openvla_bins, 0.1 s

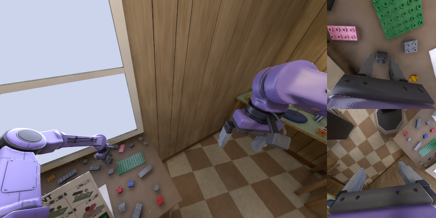R 242 113 351, 0 79 62, -99 -8 10, 94. L -391 355 776, 0 79 61, -11 61 -79, 43. Base. Camera 794, 0 -79 -61

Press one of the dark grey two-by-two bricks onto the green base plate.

128 128 128 128 128 128 255 128 132 131 128 128 128 116 128 128 128
